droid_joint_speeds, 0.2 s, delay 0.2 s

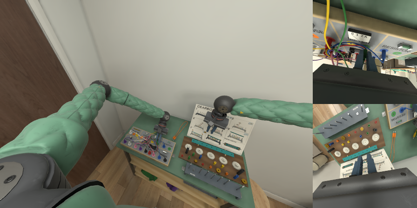R joints 95 45 -107 123 -96 76 -89, 631 -134 296, 1 0 -100, 23 97 0, 14. L joints 79 36 -119 95 114 -82 -133, 586 191 59, -69 4 -73, -6 -100 1, 11. Torso joints 897. Camera 147 31 827, 72 28 -63, 36 -93 0

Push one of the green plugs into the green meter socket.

[0.00, 0.00, 0.00, -0.01, 0.00, 0.00, 0.00, 0.87, -0.07, -0.03, 0.01, -0.08, -0.03, 0.01, -0.04, 1.00, 0.000]
